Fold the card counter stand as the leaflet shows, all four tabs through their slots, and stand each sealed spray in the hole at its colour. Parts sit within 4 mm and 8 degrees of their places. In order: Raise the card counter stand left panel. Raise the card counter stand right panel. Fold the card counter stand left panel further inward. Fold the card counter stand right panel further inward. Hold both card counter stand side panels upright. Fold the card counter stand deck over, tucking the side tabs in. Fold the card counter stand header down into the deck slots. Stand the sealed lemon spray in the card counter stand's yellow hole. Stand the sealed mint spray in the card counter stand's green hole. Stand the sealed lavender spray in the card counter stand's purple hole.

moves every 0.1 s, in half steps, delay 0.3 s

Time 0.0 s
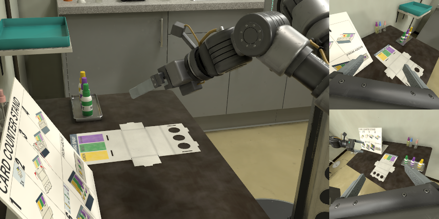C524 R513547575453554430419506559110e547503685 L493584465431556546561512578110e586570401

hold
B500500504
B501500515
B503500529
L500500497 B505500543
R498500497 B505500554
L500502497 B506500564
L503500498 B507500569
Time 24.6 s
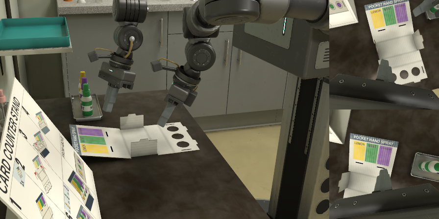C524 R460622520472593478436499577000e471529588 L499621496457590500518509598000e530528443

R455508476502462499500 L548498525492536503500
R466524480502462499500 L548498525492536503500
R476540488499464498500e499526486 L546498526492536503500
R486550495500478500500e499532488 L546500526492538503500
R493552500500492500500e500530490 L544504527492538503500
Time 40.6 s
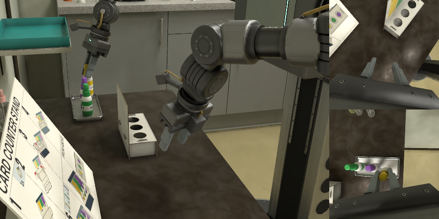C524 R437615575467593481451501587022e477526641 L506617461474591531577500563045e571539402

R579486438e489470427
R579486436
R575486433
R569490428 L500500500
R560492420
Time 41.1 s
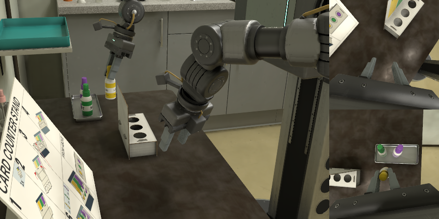C524 R460610556467593481451500587022e474519625 L506617461474591531577500563045e571539402

R549494411e512482383
R538496406e518486388
R529498403
R524500399
R519500400
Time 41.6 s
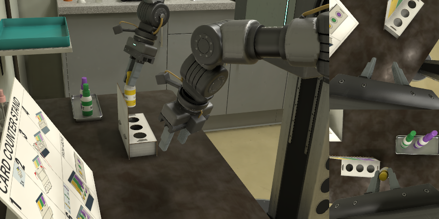C524 R476608535467593482451500587022e474513596 L506617461474591531577500563045e570539402

R519500403
R519500410
R517500424
R512506442e525506450
R506510461
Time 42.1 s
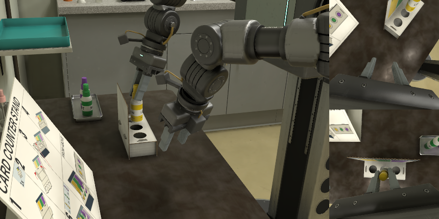C524 R482608508468593482451500587022e480514570 L506617461474591531577500563045e570539402

R503506480
hold
hold
hold
hold
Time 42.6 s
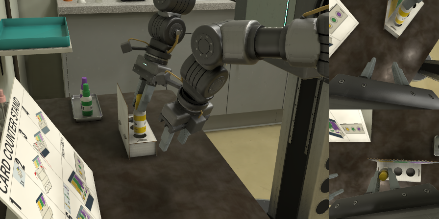C524 R484609496468593482451500587022e486517558 L506617461474591531577500563045e570539402

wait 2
R501504502
R503508500
R502512499
R500516500
R498524501
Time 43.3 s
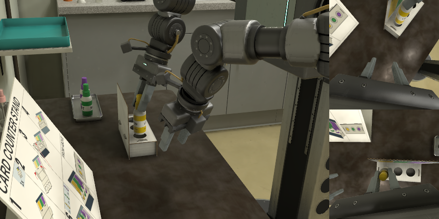C524 R484610496468593482451500587022e486517558 L506617461474591531577500563045e571539402

R498530501
R501536502
R501538502
R500534500
R502524499500498500514
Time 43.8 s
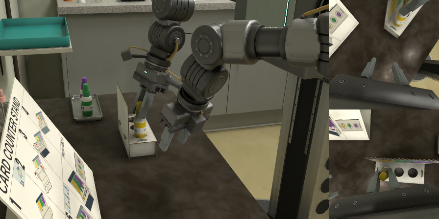C524 R484615496468593482451500587022e485521557 L506617461474591531577500563045e571539402

R502512499
hold
hold
hold
hold
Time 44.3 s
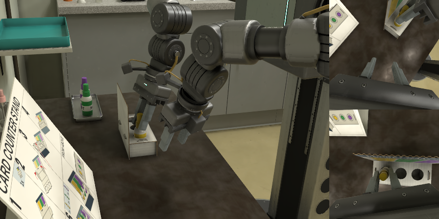C524 R484623496468593482451500587033e485527555 L506617461474591531577500563045e571539402

R511474505
R521448512500500500509
R518438536
R506446563e488446548
R489466584
R476488596500502500500
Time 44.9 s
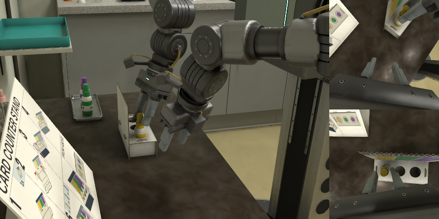C524 R487618497468593481451500587038e485523556 L506617461474591532577500563045e571539402

R468496602
R468498599
R464498597
R456498593e480498603
R441498586
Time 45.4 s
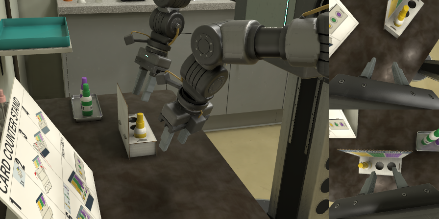C524 R484610516467593481451500587045e478514575 L506617461474591531577500563045e571539402

R431500575
R417502560
R410504543
R411504530
R418504520e501510532
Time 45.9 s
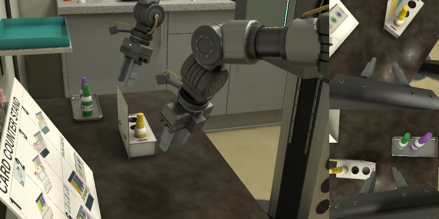C524 R470609543467593481451500587045e473516605 L506617461474591531577500563045e571539402

R433502513
R451500508
R475500503
hold
R500498500
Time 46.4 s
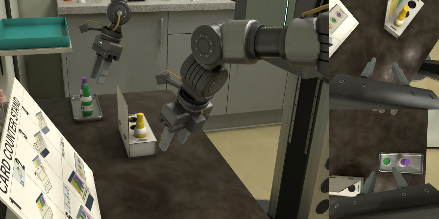C524 R449610550468593482451500587045e472520618 L506617461474591531577500563045e571539402

hold
R500500500
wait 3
R494518495
R487536492
R483544493
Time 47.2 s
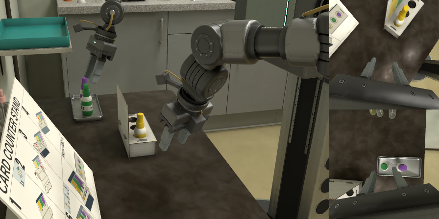C524 R444610551467593481451500587045e472520619 L506617461474591531577500563045e570539402

R483540493
R488534497
R493526497 L501500502
R495514496
L500500500
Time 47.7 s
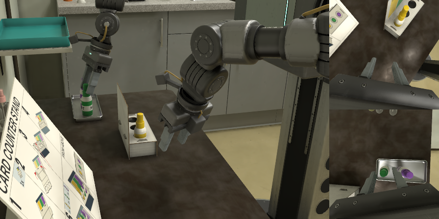C524 R440620549468593482451500587045e470526616 L506617461474591531577500563045e571539402

hold
R503498500500500500472
hold
R500500500
hold
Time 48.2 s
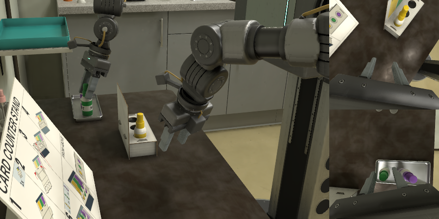C524 R440623549467593482451500587045e470529615 L506617461474591531577500563045e570539402

hold
hold
R500500500500500500493
R500500500500500500504
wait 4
R507474500
R520450498
R550450494
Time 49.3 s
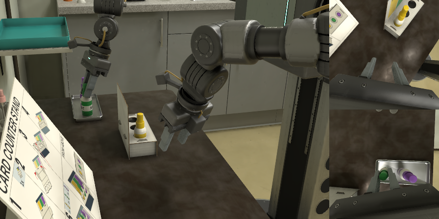C524 R440622549467593482451500587022e470529615 L506617461474591531577500563045e570539402

R581462489e507464485
R596472485e507460473
R596478483
R595480474
R588482459
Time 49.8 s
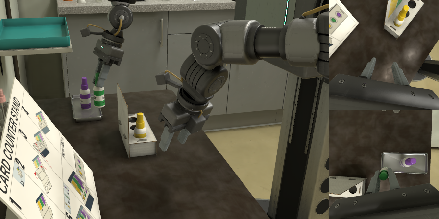C524 R453612547467593481451500587022e471522615 L506617461474591531577500563045e570539402

R573490437
R555494419
R535498405e522490393
R523500402
R518500408
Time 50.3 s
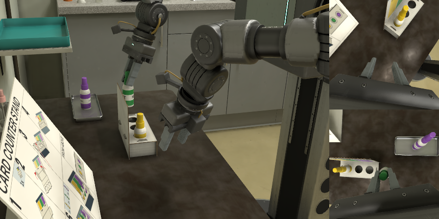C524 R475608536467593482451500587022e473514598 L506617461474591531577500563045e570539402

R514500423
R510504441
R508510460
R505508479
R501502494
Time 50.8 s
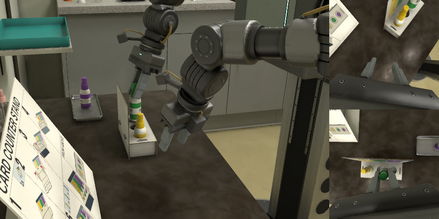C524 R481608512467593482451500587022e479514573 L506617461474591531577500563045e570539402

hold
hold
hold
hold
hold
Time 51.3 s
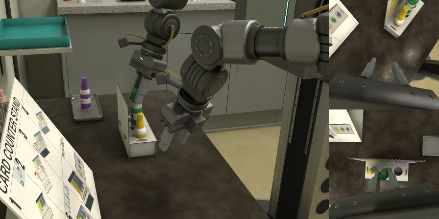C524 R481609508467593482451500587022e481516568 L506617461474591531577500563045e570539402

R501502502
R501506502
R501512502
R501518502
R501524502
R500528500
R500536500
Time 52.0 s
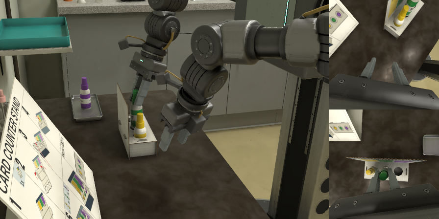C524 R481611508467593482451500587022e480517568 L506617461474591531577500563045e570539402

R500540500
R500532500
R501522502500500500514
R501512502e500502497
R502504499
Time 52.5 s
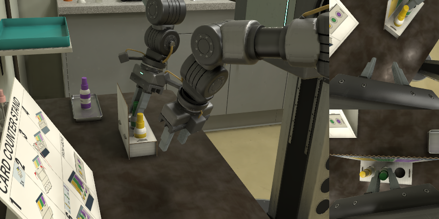C524 R481621508468593482451500587022e479524566 L506617461474591531577500563045e570539402

hold
hold
hold
R511474505
R521448512500500500509
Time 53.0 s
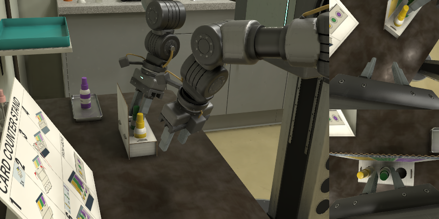C524 R482623508467593482451500587036e479526565 L506617461474591531577500563045e570539402

R517438534
R506446560
R488468583
R473486596
R462496598e474492605
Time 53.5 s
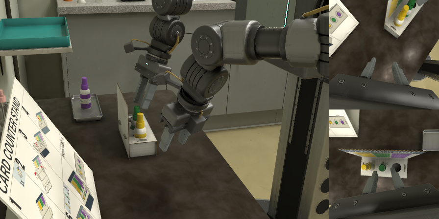C524 R485613513467593482451500587043e480518568 L506617461474591532577500563045e570539402

R457498595500500500500e479496608
R450498588e485504612
R441500582e489512614
R429502576e495518612
R421502569e502518602 L500500500
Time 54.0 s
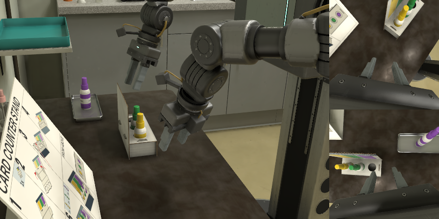C524 R476609538467593481451500587045e474514593 L506617461474591531577500563045e570539402

R417502562
R415502554 L500500500
R419502546
R429502541
R445502533
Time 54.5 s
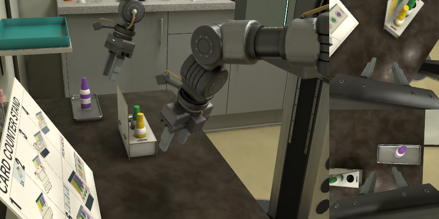C524 R456610557467593482451500587045e473519622 L506617461474591531577500563045e571539402

R460502524
R477500512
hold
L502500499
hold
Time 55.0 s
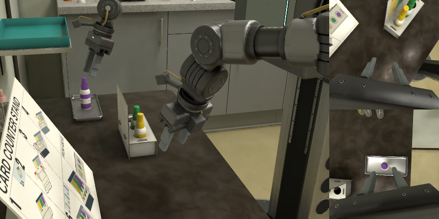C524 R440611566468593482451500587045e475523633 L506617461474591531577500563045e570539402

hold
hold
hold
R496518495
R490536493
R487544492e491520484
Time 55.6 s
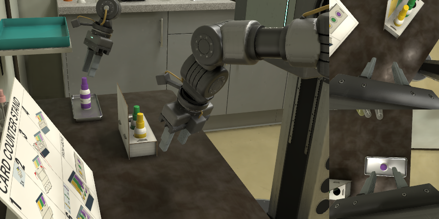C524 R440610566467593482451500587045e475523634 L506617461474591531577500563045e571539402

R486542491
R490534493
R492524496
R496514498
hold
